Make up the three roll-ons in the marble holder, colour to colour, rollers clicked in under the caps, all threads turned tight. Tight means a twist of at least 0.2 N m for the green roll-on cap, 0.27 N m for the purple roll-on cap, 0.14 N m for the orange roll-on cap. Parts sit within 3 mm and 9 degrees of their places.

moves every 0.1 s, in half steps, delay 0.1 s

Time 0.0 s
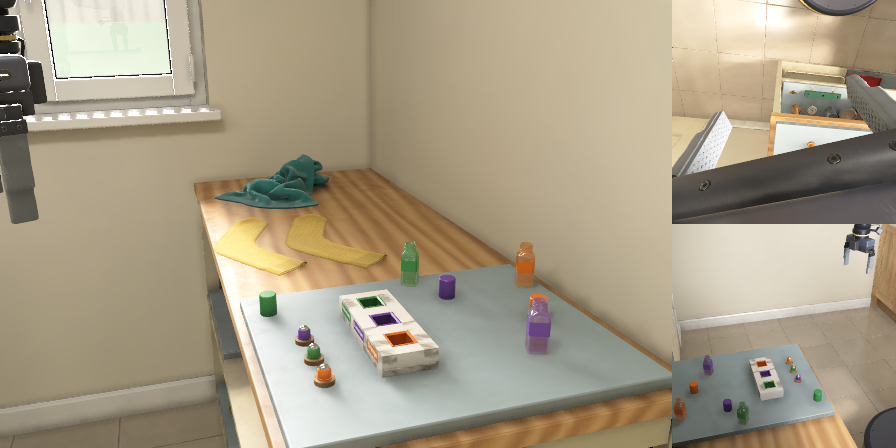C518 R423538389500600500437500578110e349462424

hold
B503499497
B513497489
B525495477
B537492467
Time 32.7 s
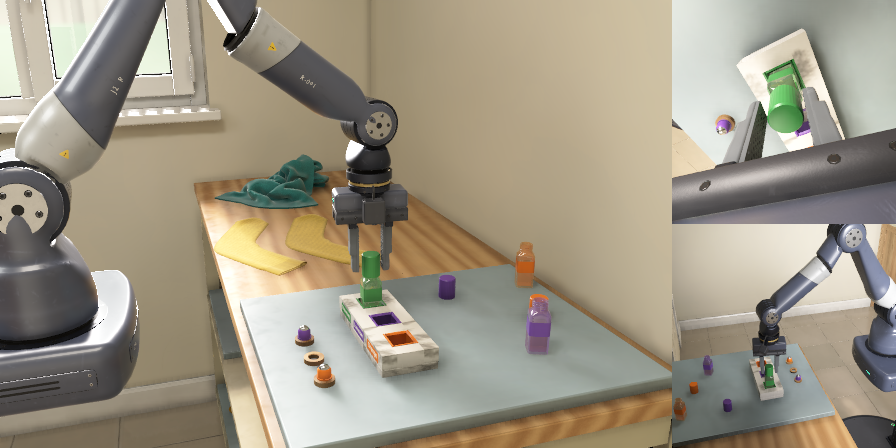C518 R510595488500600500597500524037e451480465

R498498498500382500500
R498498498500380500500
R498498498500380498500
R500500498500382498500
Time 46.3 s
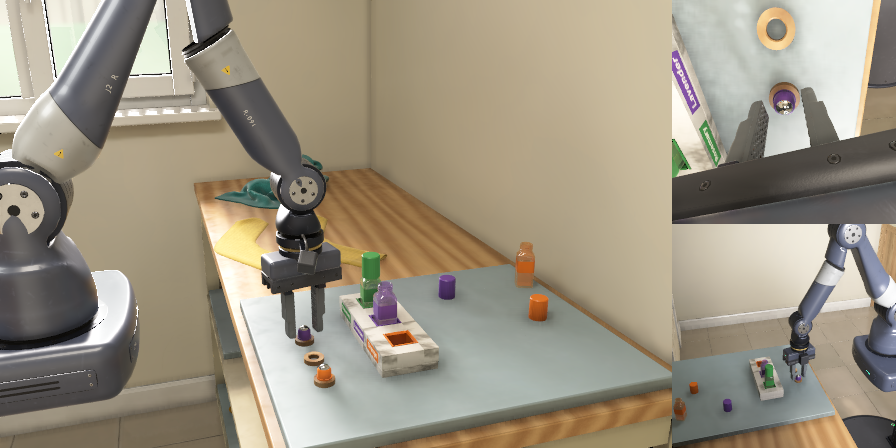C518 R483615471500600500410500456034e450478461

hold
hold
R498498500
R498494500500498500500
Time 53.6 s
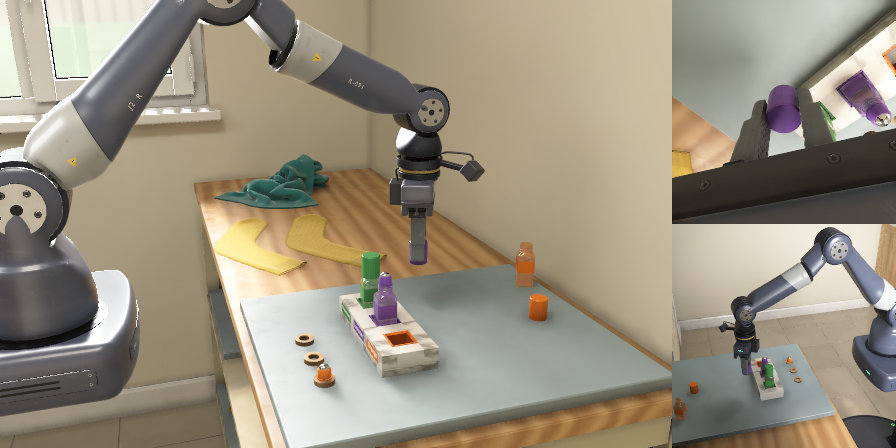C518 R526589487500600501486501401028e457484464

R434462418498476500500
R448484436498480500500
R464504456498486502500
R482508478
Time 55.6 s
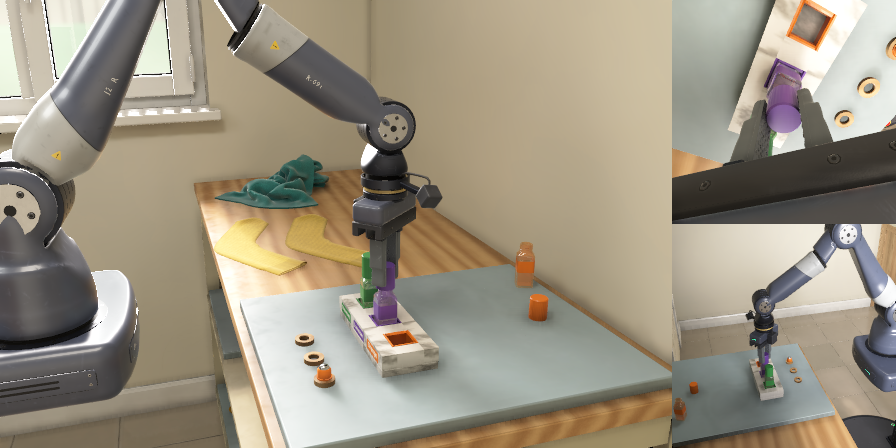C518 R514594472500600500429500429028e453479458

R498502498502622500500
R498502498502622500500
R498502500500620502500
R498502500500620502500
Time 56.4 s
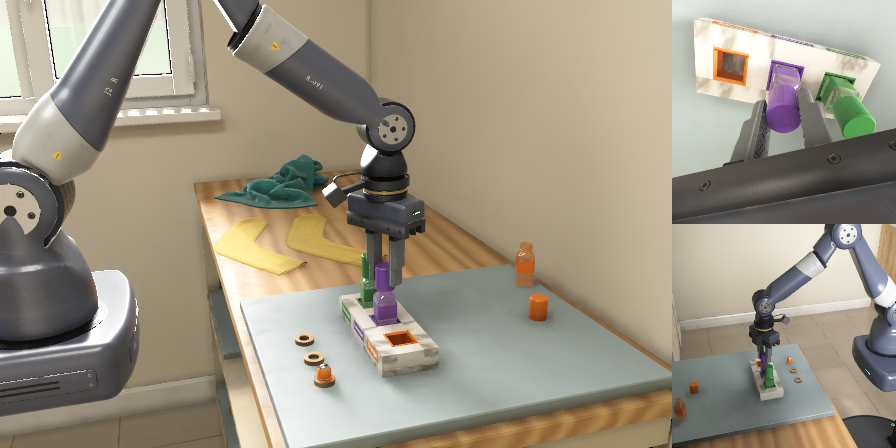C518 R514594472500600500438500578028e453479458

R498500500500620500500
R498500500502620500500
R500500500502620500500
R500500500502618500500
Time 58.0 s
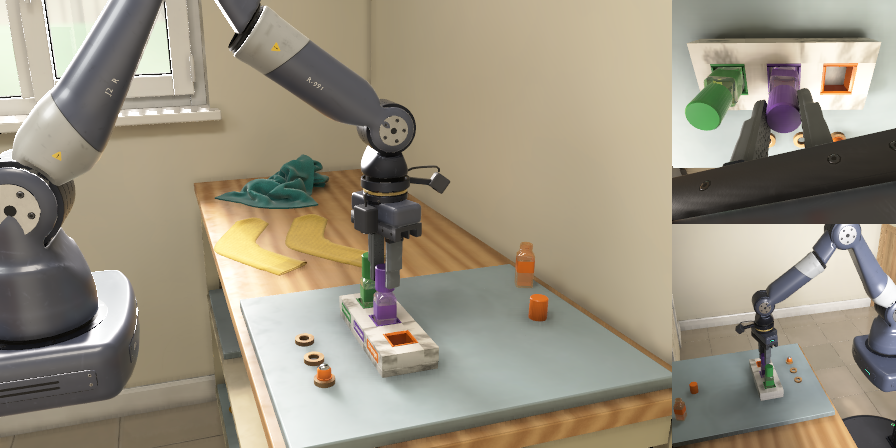C518 R514595472500600500547500412034e453479458

hold
R498498500500500500500
R498498500500492500500
R498500500500450500500
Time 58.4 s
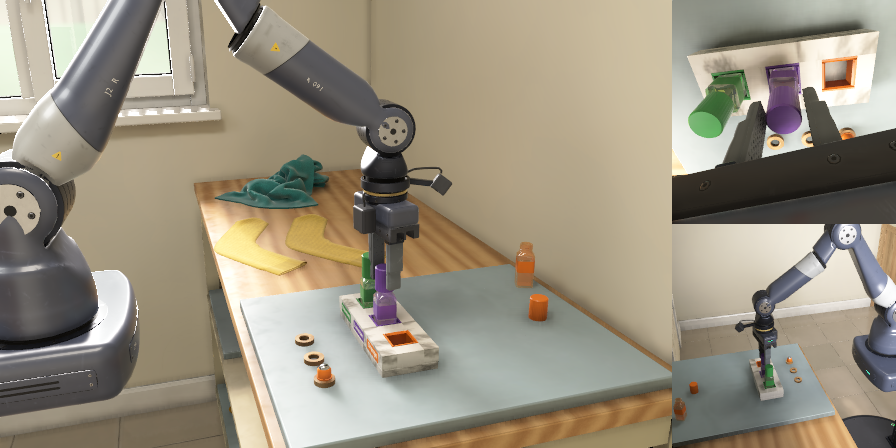C518 R514595472500600500545500411037e453479458

R498500498500406500500
R500498498500386500500
R500498498500380498500
R498500498500380498500
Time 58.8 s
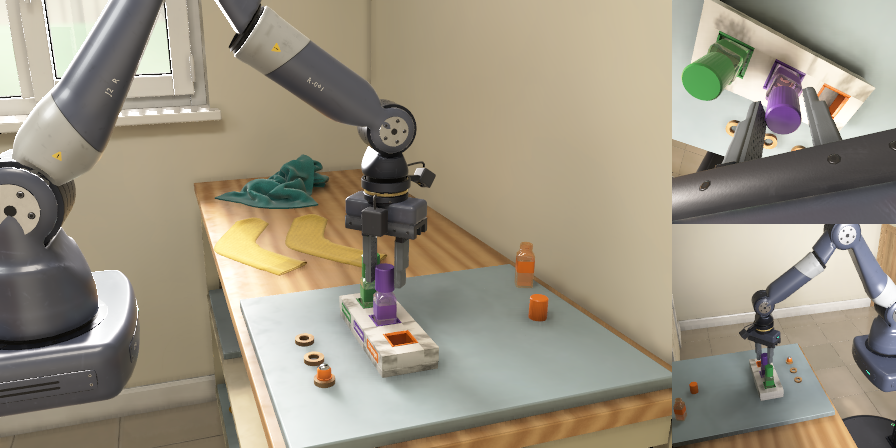C518 R515595472500600500591500458037e453480458

R498500500500380500500
R498498500500382500500
R498498498500382498500
R498498498500380498500
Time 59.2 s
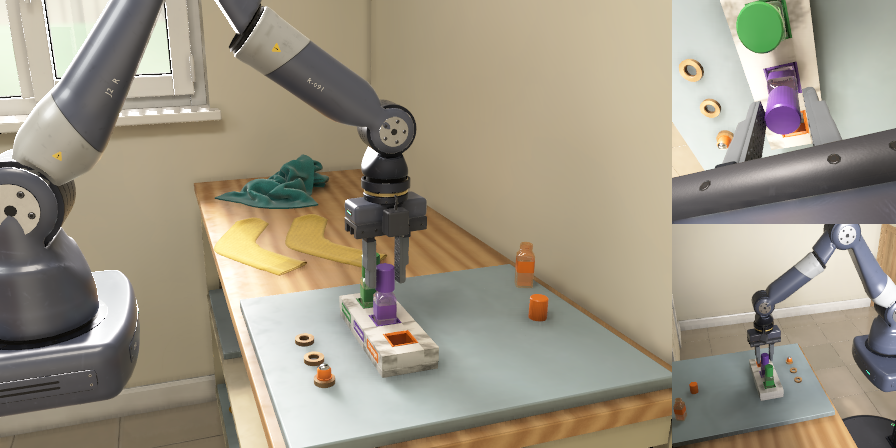C518 R514595472500600501584500555037e453479458

R500498498498382500500
R500500500498382500500
R498500500500382500500
R498498500500382500500
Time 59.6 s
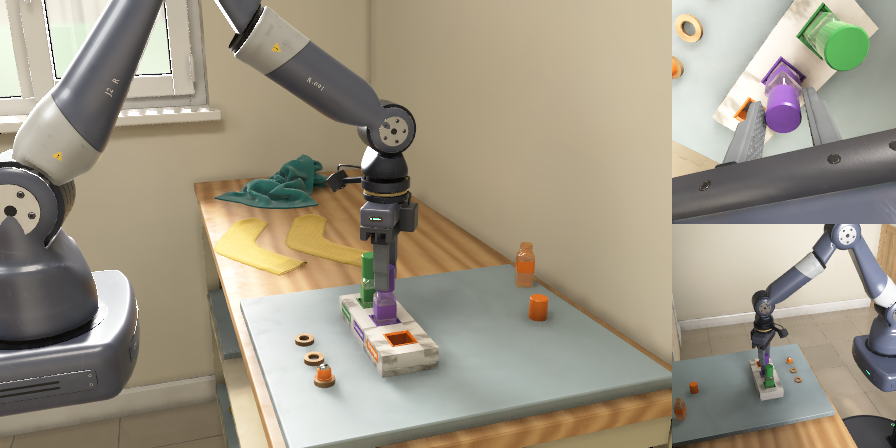C518 R515595472500600500521500598037e453480458

R498498498500382500500
R498498498500382500500
R498500498500382500500
R498500500500382498500
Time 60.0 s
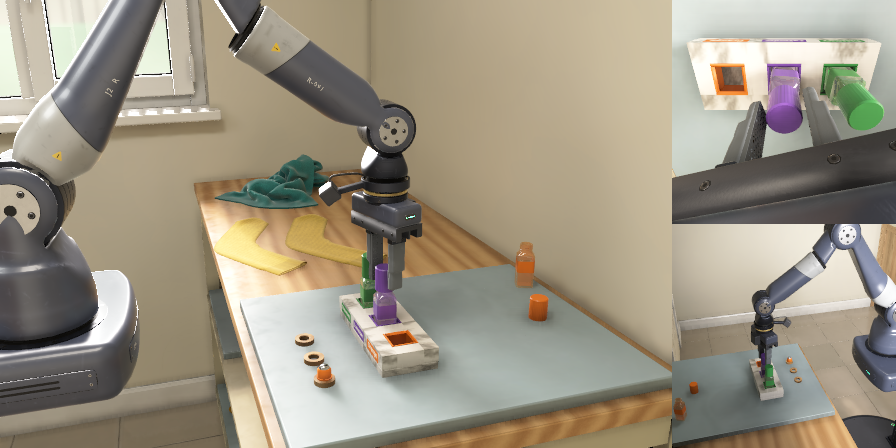C518 R514595472500600500437500578037e453480458

R500498500500390498500
R500498498500430500500
R498498498500474500500
R498500498500496500500
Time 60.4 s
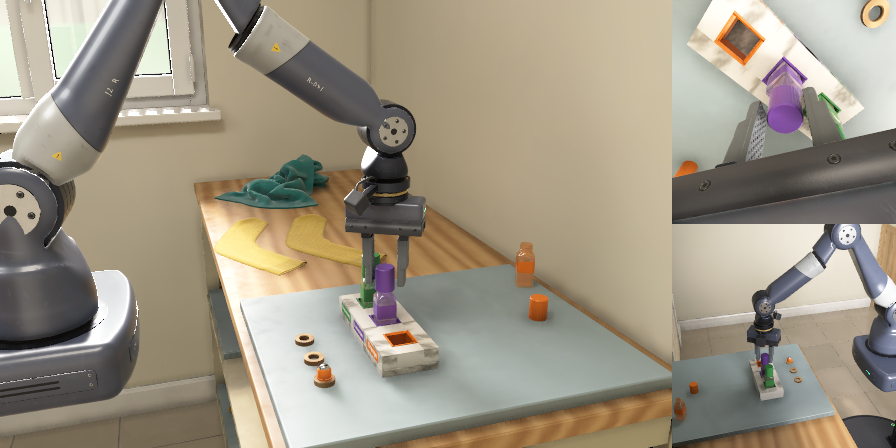C518 R515595472500600500403500524037e453480458

R498498500
R500498500500502500463
R498498500500504500500
R498500498500516500500
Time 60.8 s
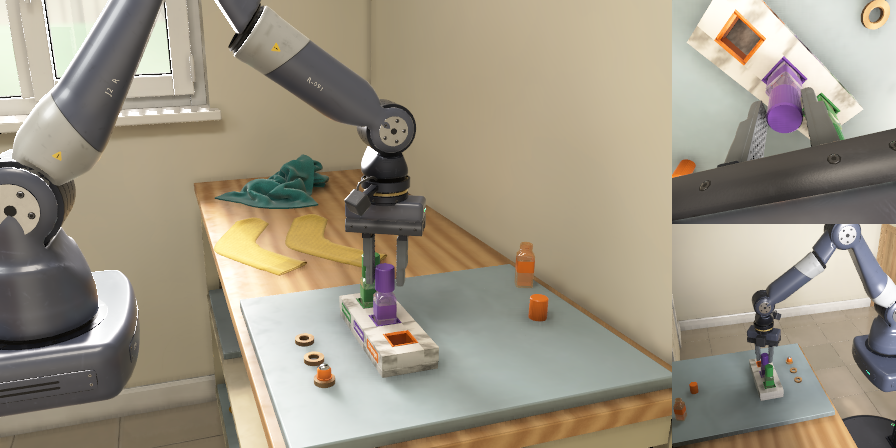C518 R515595472500600500403500525030e453479458

R498500498500556500500
R498500498500596500500
R498500498500614500500
R498500498500618502500
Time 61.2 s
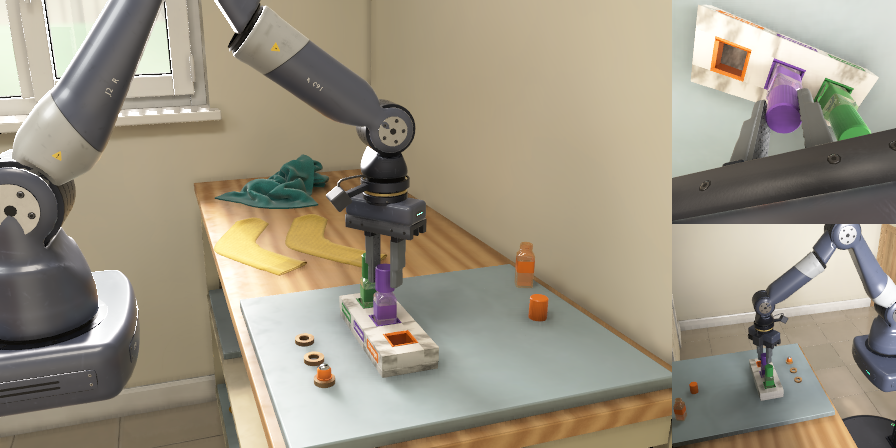C518 R514595472500600500435500576028e453479458

R498500498502620502500
R498500500502618500500
R498500500500620500500
R498500500502620502500
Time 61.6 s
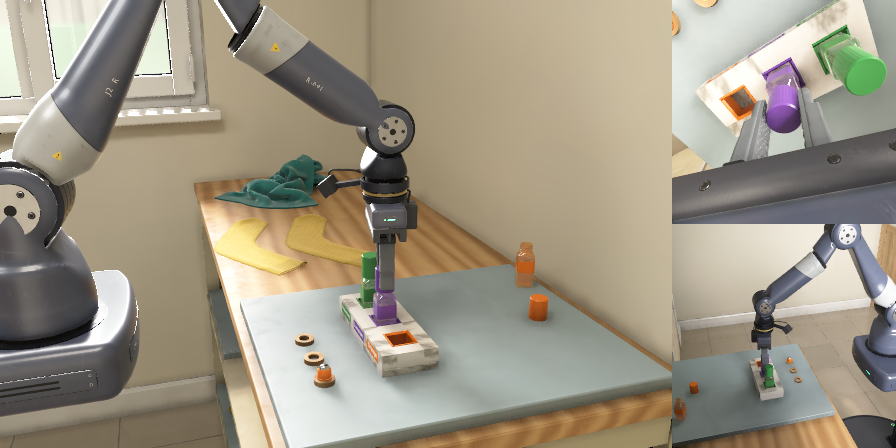C518 R514595472500600500507500600028e453479458

R500500500502620500500
R498500500502620500500
R500500500502618500500
R500500500502618500500
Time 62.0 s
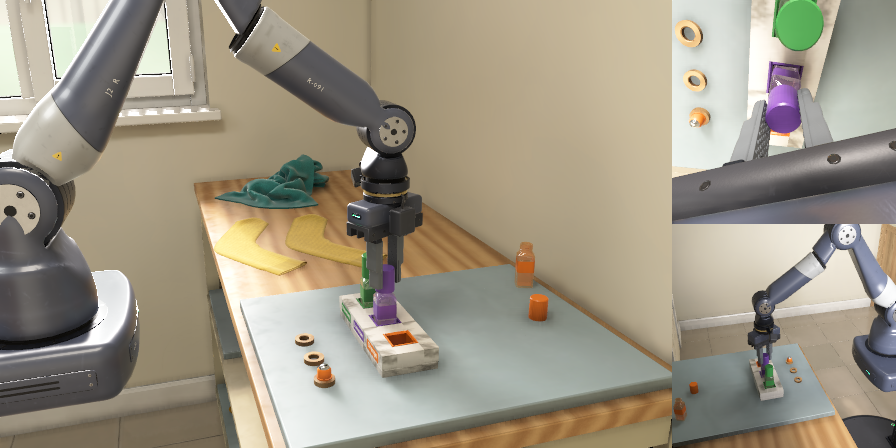C518 R514595472500600500588501547028e453480458

R500500500502620498500
R500500500502620498500
R500500500502620498500
R500500500502618498500
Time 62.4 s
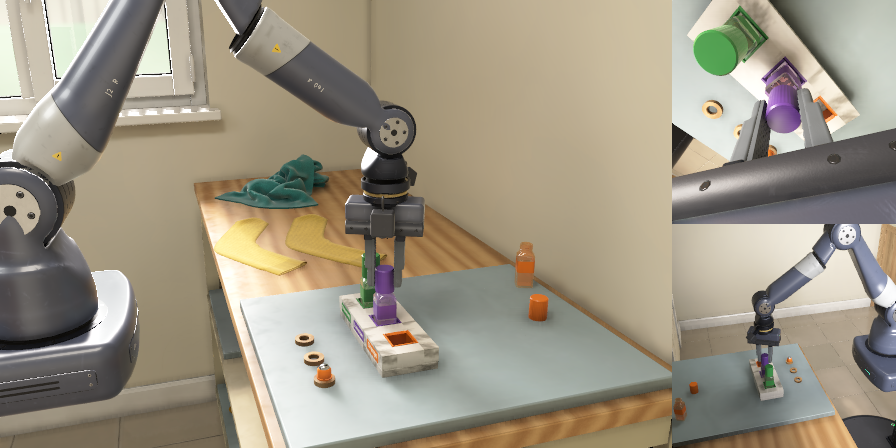C518 R514595472499600500592501461028e453480458

R500500500500604498500
R502500500500584498500
R502500500500562498500
R500500500500542498510
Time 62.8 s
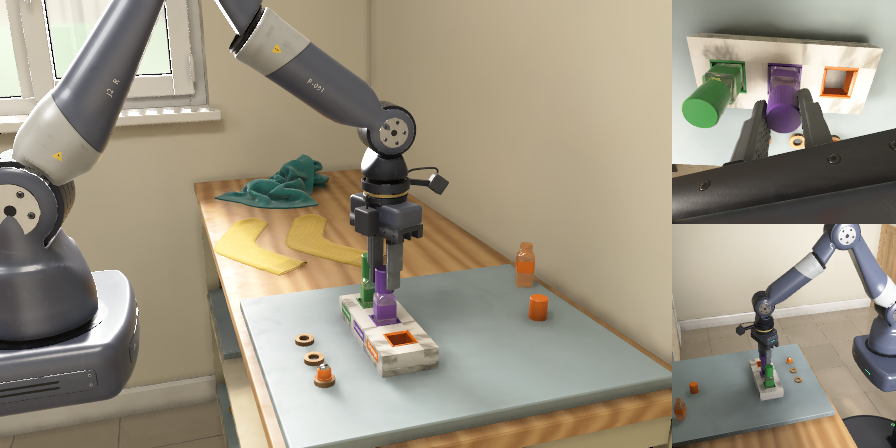C518 R514595472499600500550500413028e454480458

R500500500500522498509
R500500498500508498500
hold
R498498498500492500500
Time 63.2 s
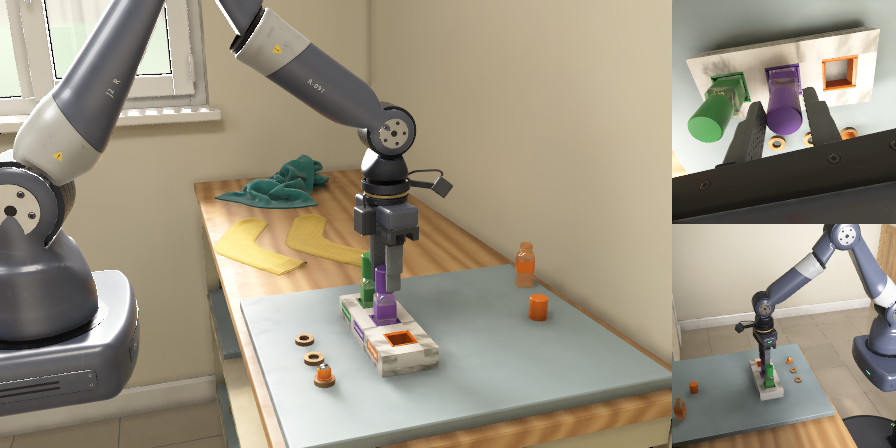C518 R515595472500600500540500409037e453480458

R498498500500450500500
R498498500500406500500
R498498498500384500500
R498500498500380500500
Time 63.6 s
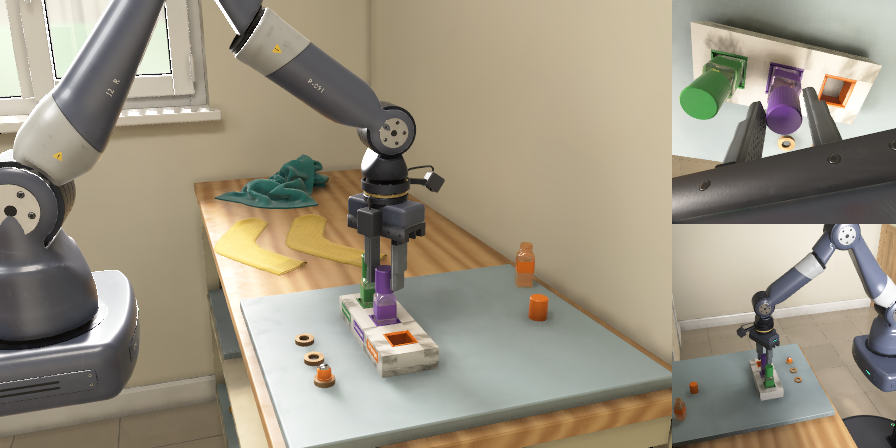C518 R514595472500600500584500446037e453480458

R498500498502382500500
R498498500502382500500
R500498498500380498500
R500498500500382498500
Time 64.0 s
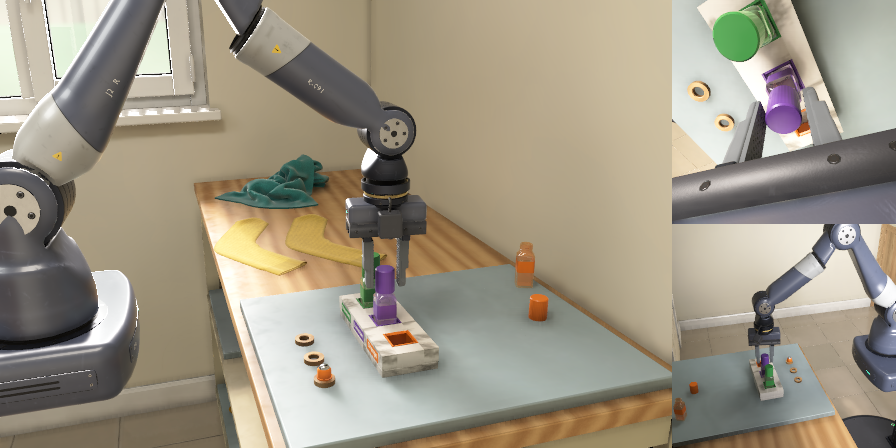C518 R514595472500600500595500532037e453480458

R498500500500380500500
R498500498500382500500
R498498498500382500500
R500498498500380498500
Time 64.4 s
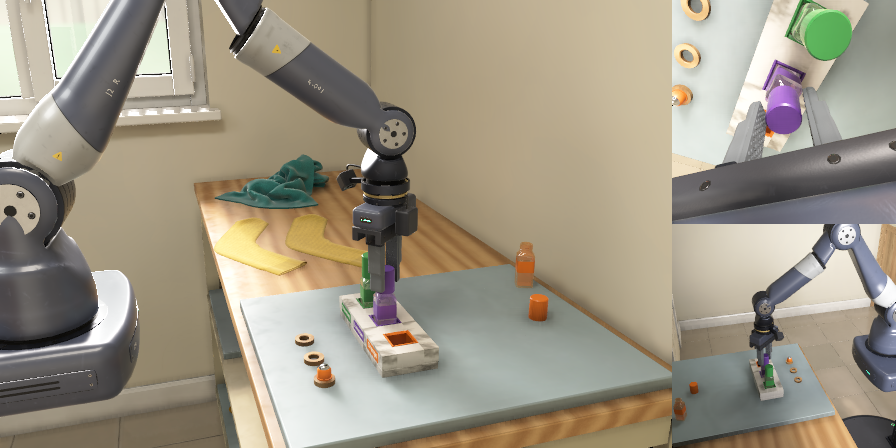C518 R514595472500600500534500594037e453480458

R500498500500382498500
R498500500500390500463
R498498500500434500500
R498498498500490500500
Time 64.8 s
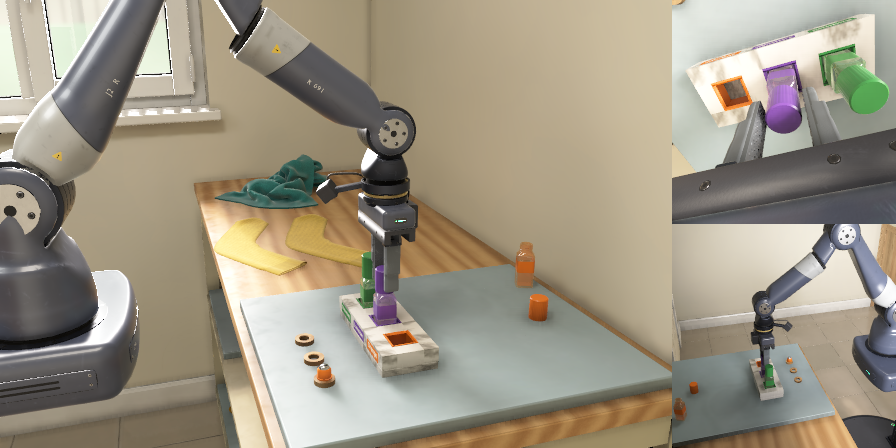C518 R514595472500600501463499593029e453480458

R498498498500544500500
R498500498500582500500
R498500498500598500500
R498500498500602500500
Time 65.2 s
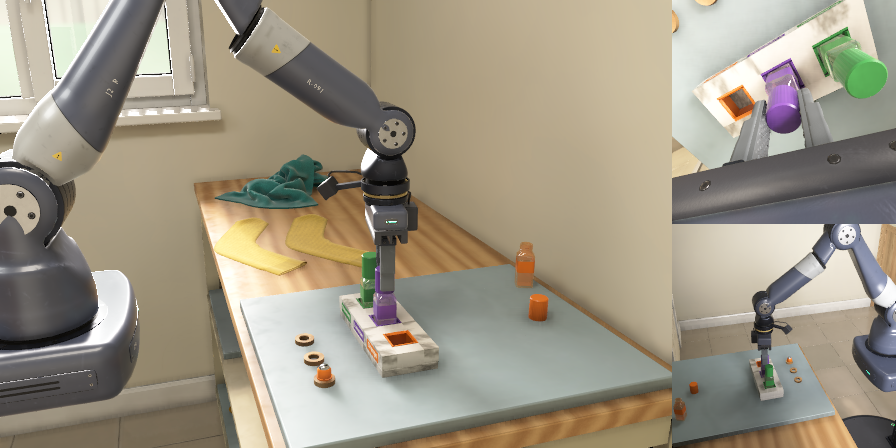C518 R514595472500600500512499599028e453480458

R498500498500602502500
R498500500500602502500
R498500500500602500500
R498500500500602500500
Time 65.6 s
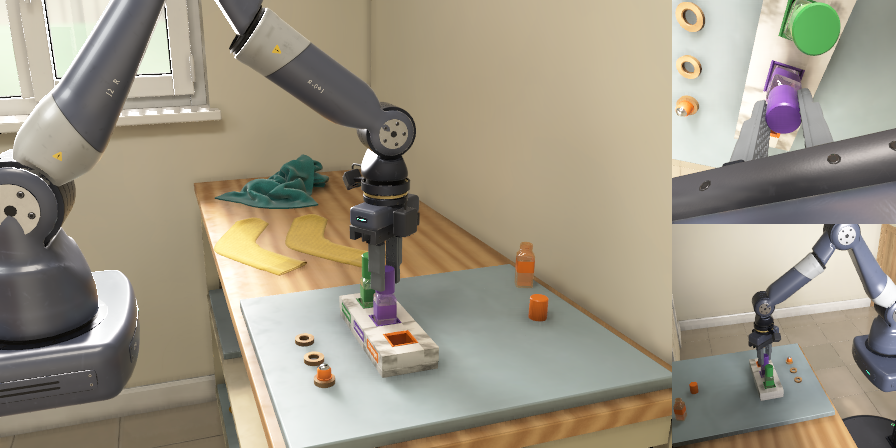C518 R514596472500600500577500563028e453480458

R498500500502602500500
R498500500502602500500
R500500500502602500500
R500500500502600500500
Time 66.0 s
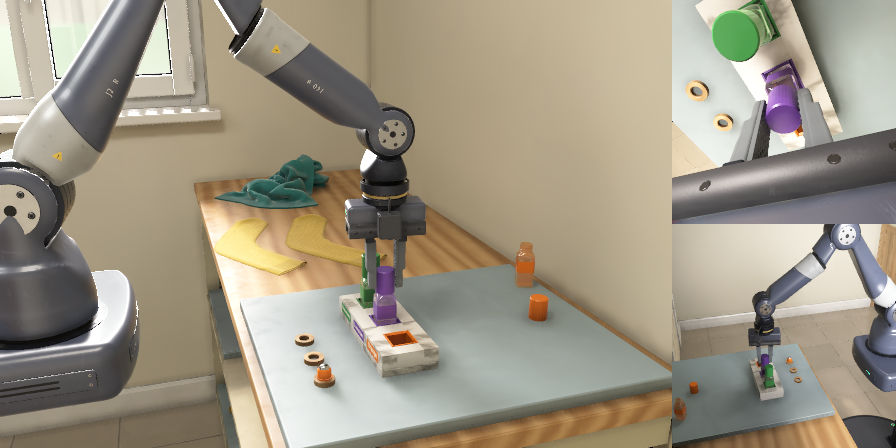C518 R514596472500600500600500491028e453480458

R500498500502592500500
R500498500502580500500
R500498500502566500500
R500498500502552500500
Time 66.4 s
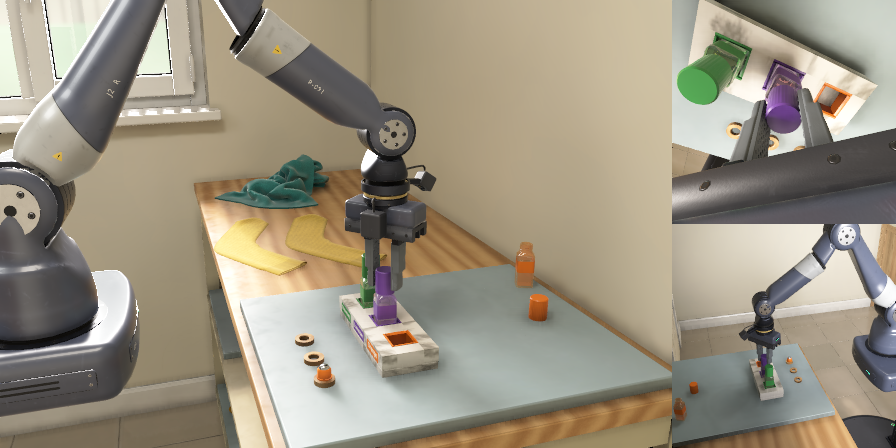C518 R514596472500600500580500441028e454480458

R500498500502538498500
R500498500502528498500
R500498500502518500500
hold
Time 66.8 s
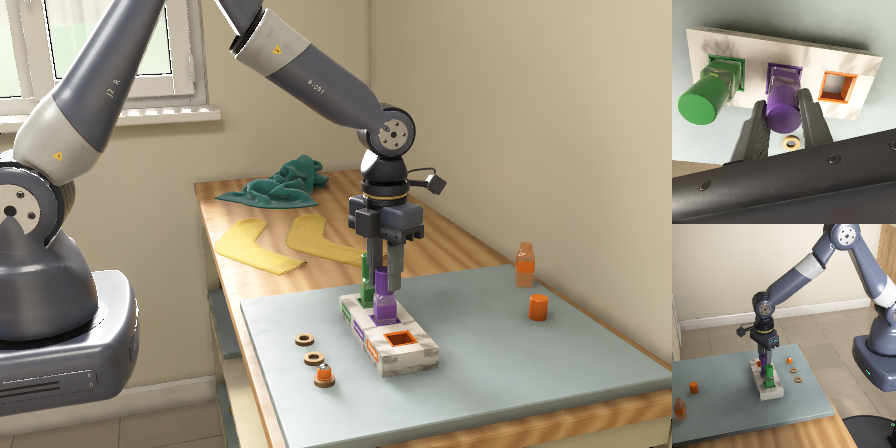C518 R514596472500600499564500423028e454480458

hold
R500498500502502498513
hold
hold
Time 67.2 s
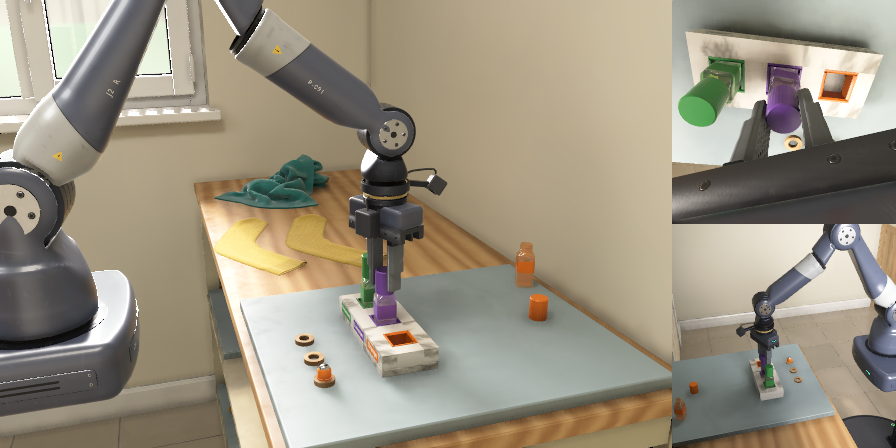C518 R514596472500600500562500422037e454480458

hold
R498494498500502500507
R498472498
R500444500500494502500
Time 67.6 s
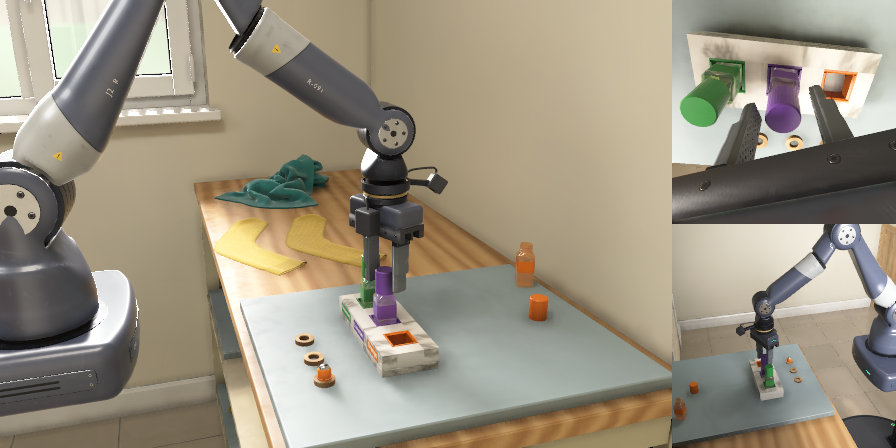C518 R515593472500600500562500421048e452479458

R508422508494466506500
R522414518486436512500
R546430536480420514500
R566456550478418512500
